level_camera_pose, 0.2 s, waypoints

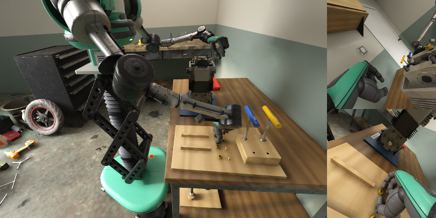R 205 474 521, 1 100 4, 14 -4 99, 11, tips 17 29 106, 17 66 108, 6 44 74, -10 40 66, -21 39 59. L 303 198 869, 26 81 -53, -31 59 75, 6, tips 15 -32 124, 15 -62 125, 6 -44 74, -10 -40 66, -22 -39 60. Base. Camera 1242, -3 51 86, 100 6 0
R551618380501600504514496599011t500500500i500500500m500500500r500500500l500500500 L576550467526581447469559575006t500500500i500500500m500500500r500500500l500500500 B500500500

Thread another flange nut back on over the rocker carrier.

R551619380501600504514496599005t501504500i501495500m500500499l501500499 Li500499500m500500499
